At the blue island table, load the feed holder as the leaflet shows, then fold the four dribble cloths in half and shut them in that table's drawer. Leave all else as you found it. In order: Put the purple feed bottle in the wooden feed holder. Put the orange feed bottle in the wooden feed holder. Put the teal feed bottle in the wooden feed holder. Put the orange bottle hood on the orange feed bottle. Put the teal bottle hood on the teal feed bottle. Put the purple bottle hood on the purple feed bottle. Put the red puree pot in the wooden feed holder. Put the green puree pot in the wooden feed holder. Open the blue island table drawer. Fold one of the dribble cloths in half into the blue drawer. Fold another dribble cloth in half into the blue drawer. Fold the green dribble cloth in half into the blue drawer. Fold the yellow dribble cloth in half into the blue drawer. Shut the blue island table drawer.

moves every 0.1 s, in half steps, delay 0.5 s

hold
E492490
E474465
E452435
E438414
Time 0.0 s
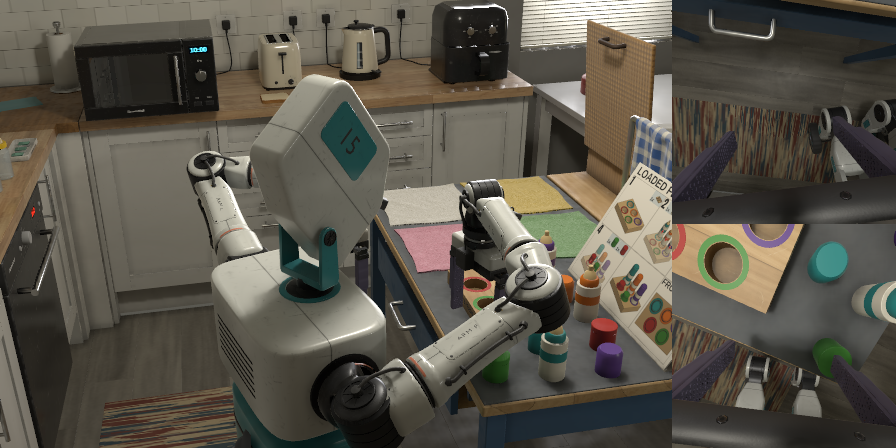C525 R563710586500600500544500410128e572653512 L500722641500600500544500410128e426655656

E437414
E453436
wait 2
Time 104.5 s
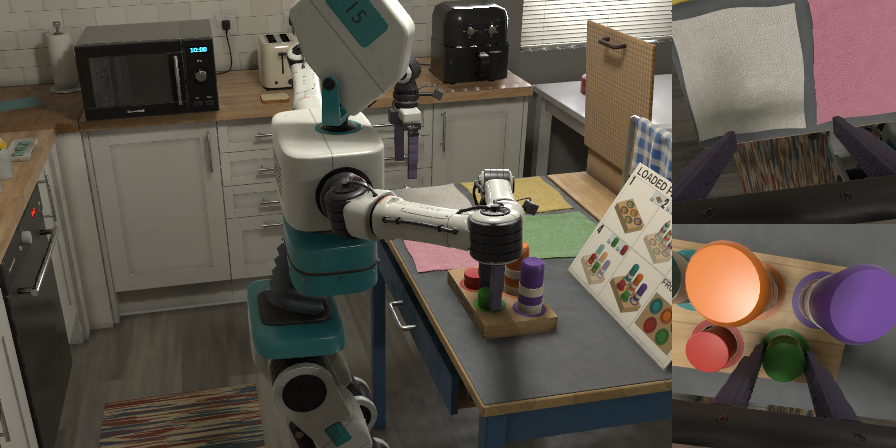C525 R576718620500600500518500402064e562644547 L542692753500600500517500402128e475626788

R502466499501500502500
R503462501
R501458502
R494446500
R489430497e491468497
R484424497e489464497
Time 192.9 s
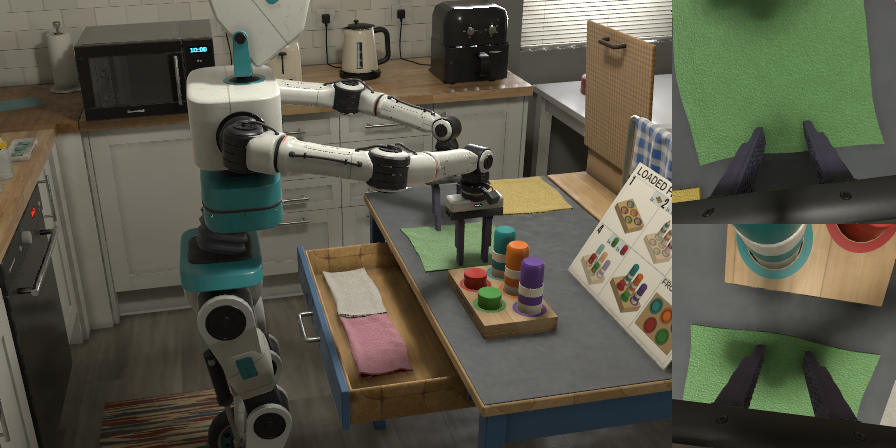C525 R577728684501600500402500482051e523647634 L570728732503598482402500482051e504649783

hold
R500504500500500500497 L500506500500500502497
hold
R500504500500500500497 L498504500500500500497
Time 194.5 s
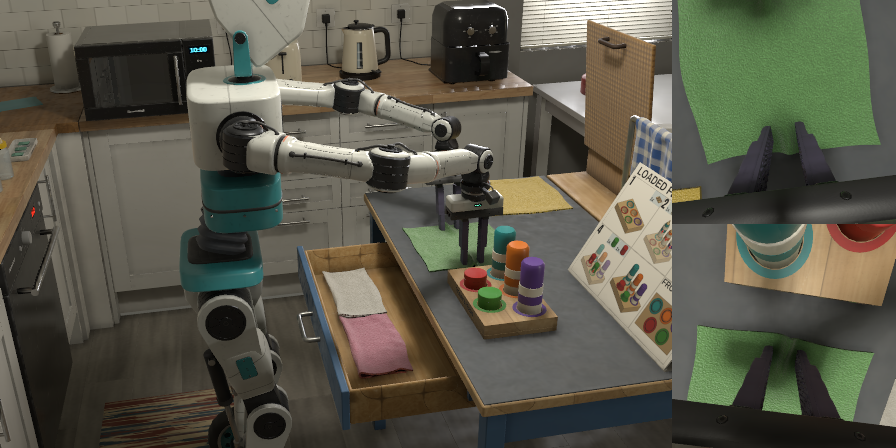C525 R577728684500600500402500482030e523647634 L570728732504598482402500482030e504650783

hold
R502504500500500500497 L500504502500500500497
hold
R500504498500500500497 L500504502500500502497
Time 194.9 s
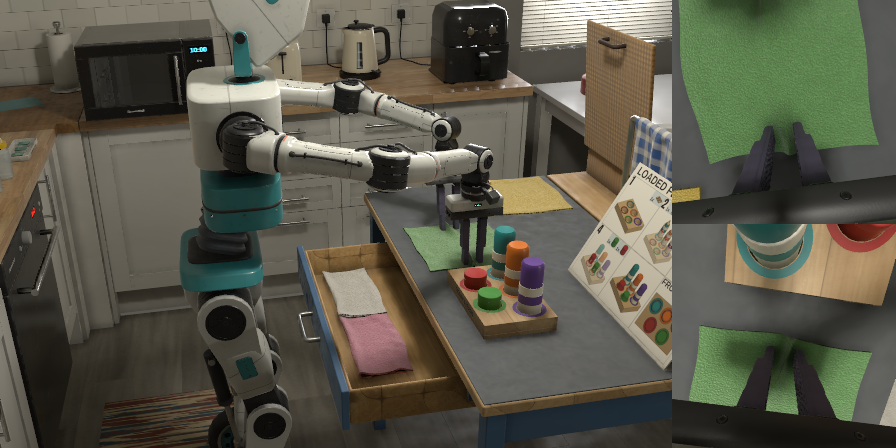C525 R577728684500600500402500482025e523647634 L570728732503598483402500482025e504649783

hold
R502504498500500500497 L500506500500500500497
hold
R500504500500500500497 L500504500500500500497
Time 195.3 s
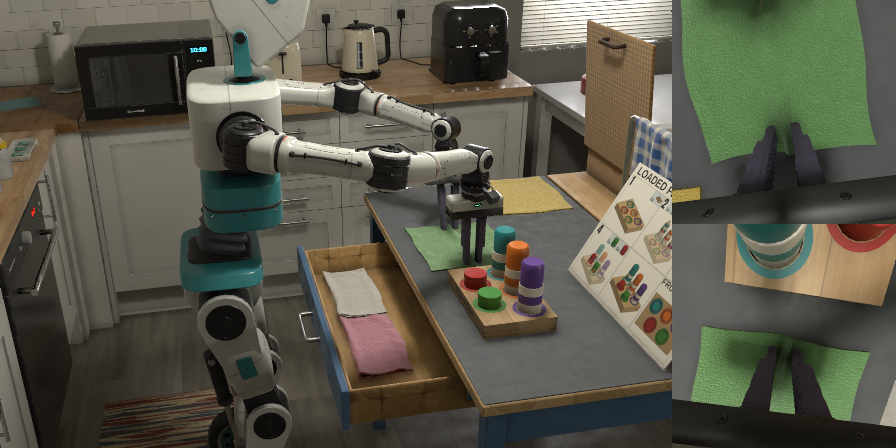C525 R577728684500600500402500482020e523647634 L570728732504598483402501482020e504649783

hold
R502504500500500500497 L500504500500500502497
hold
R500504498500500500497 L500506500500500500497
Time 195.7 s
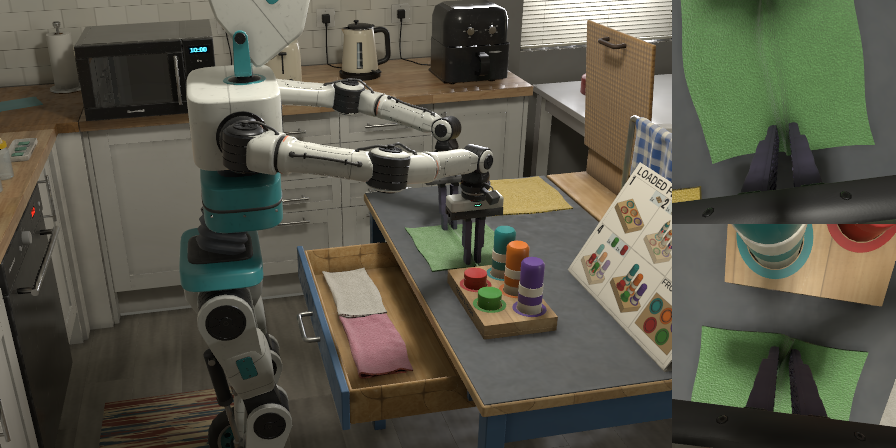C525 R577728684500600500402500482015e523647634 L570728732504598482402500482015e504650783

hold
hold
hold
hold
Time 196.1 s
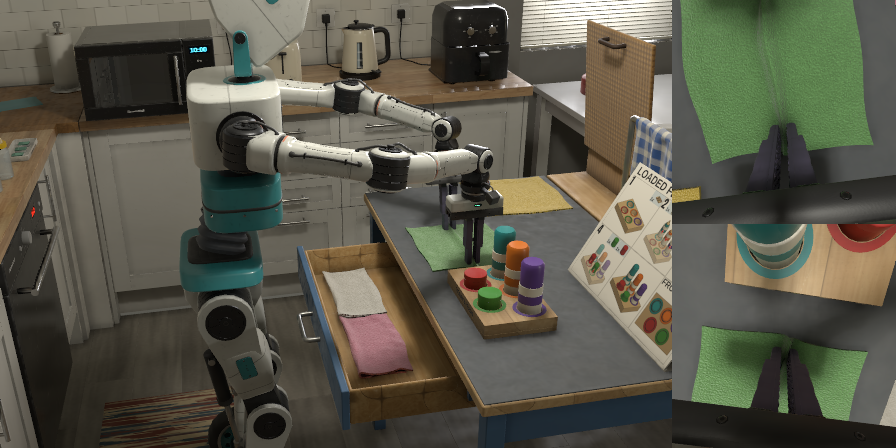C525 R577728684500600500402500482009e523647634 L570728732503598482402500482009e504650782

hold
R500498500 L500498500
R500490500 L500490500
R500484498 L502486500
R500482500 L500482500
R500482500 L500482500
R500482500 L500482502
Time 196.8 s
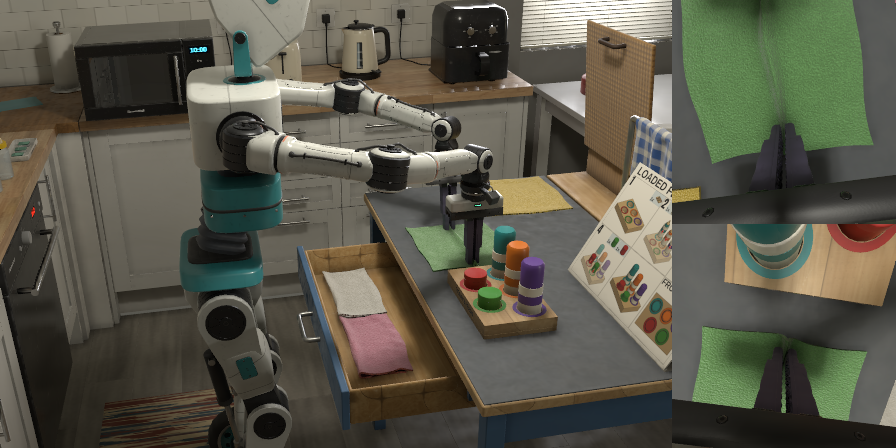C525 R577728684501600500402501482005e523647634 L569728732503598482402500482005e504650783

R502476500 L500478500
R500468500 L500470500
R500466500 L498466500
R500468500 L498466500
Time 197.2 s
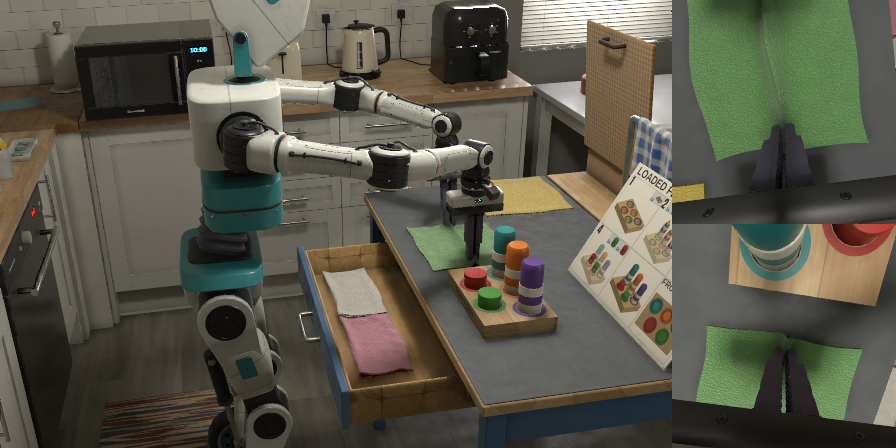C525 R577725684501600500402501482005e523645633 L570724732503598482402500482005e504648783

R500466500 L500468500
R500466500 L500468500
R500466500 L498468500
R500468500500500502500 L498466500
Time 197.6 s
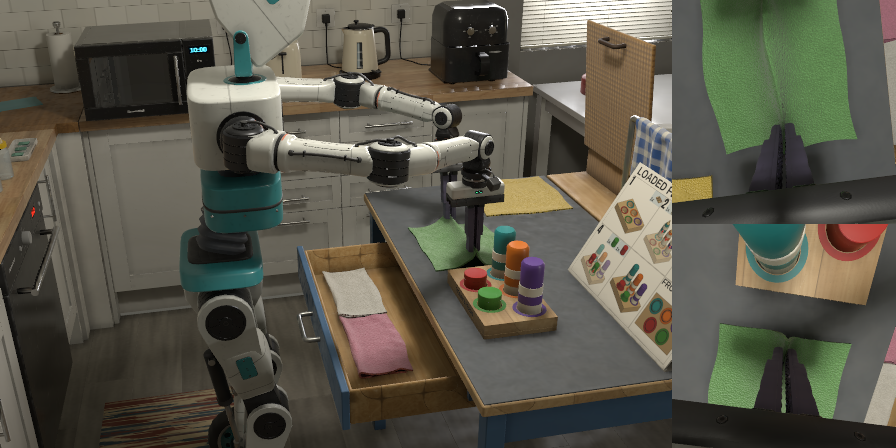C525 R577720684501600500402501482005e523643632 L570720732503598482402500482005e504646784

R500468500 L498466500e502476502
R500466500 L498468500
R494468500 L494468500
R490472499 L490470499
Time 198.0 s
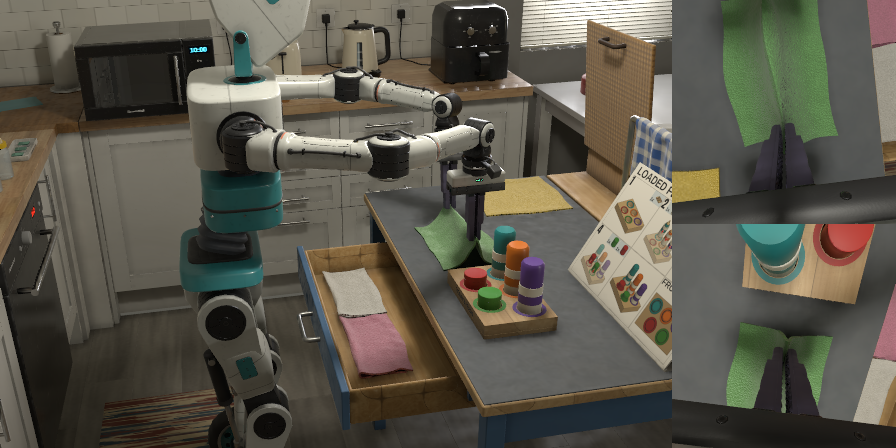C525 R577711684501600500402501482005e523639632 L569711732503598482402500482005e505642785

R490470497 L488470499
R488470497 L488470497
R488470497 L488470497
R490472497 L488472497
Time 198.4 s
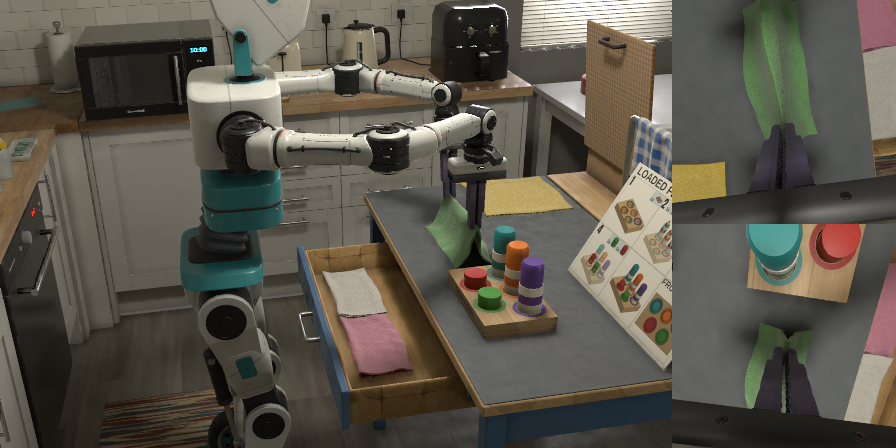C525 R577704684500600500402500482005e523636632 L569704732503598482402500482005e504638786

R494484500 L492484499
hold
hold
hold
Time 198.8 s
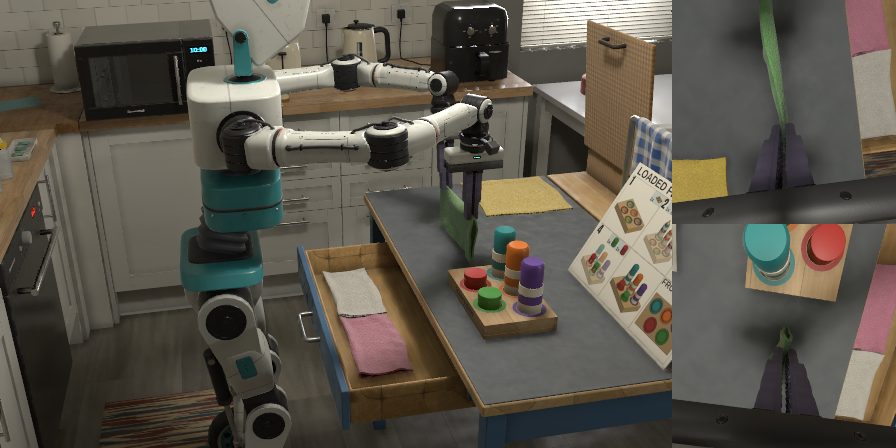C525 R575698684500600500402500482005e522633630 L567698731503598482402500482005e504634788

hold
hold
L500500498
R498500500 L498500498
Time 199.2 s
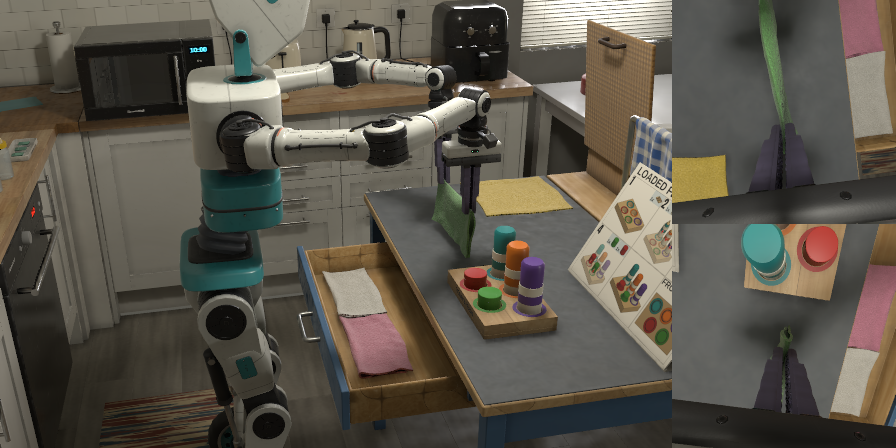C525 R573694683500600500402500482005e522631629 L565694731503598482402500482005e503633789

hold
hold
hold
hold
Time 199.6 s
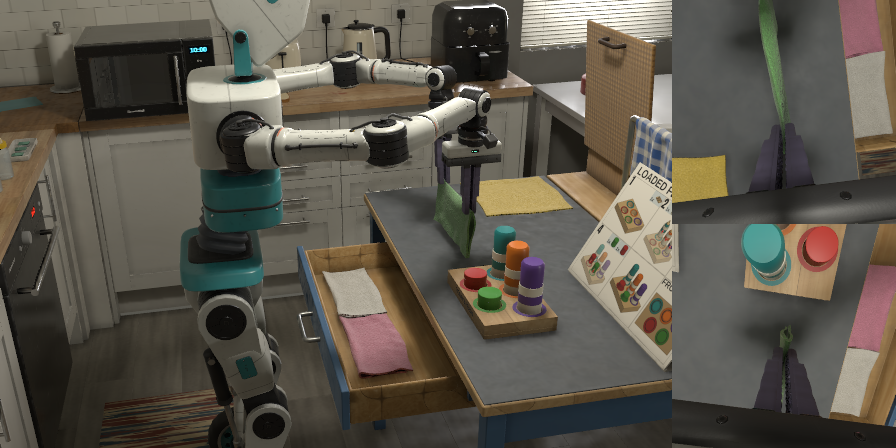C525 R574694683500600500402500482005e522631629 L565694731503598482402500482005e504633789

hold
hold
R474500494 L475500492
R449500488 L449500486e490492533
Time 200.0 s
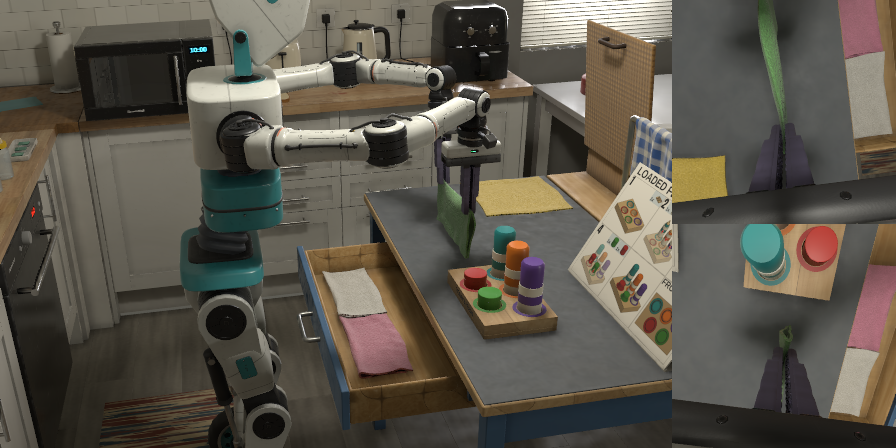C525 R573694683500600500402500482005e522631629 L565694731503598482402500482005e504633789

R439498484 L439498484e487488535
R439500484 L439498484
R441500484e481490461 L441502486
R439500484e479490460 L441502486
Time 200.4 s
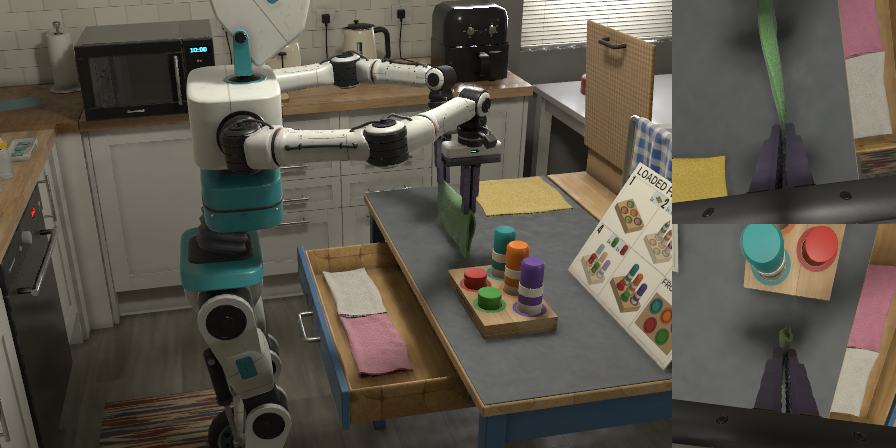C525 R573694683500600500402500482005e522631629 L564694731503598482402500482005e504633789

R439500486e481500464 L439500484
R443500482 L443500480
R454502465 L456500467
R468502448 L468500450
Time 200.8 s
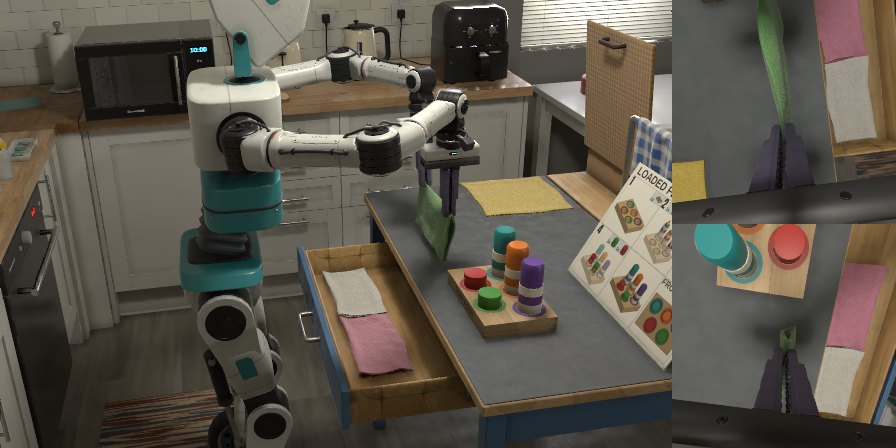C525 R561694680501600500402501482005e518631619 L552694727504598483402501482005e501631796

R474502440 L472502440
R474502440 L474502438
R474502442 L474502440
R474502440 L474502442
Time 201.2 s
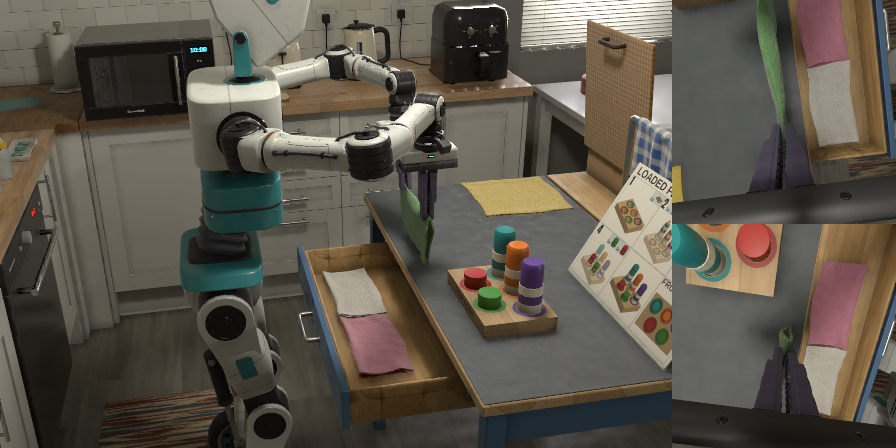C525 R548694677501600500402501482005e513630610 L539695724504598482402501482005e499630801

R474504440 L474504442e509492455
R476506442 L476506442
R486520449 L488518449
R499534458 L501534458
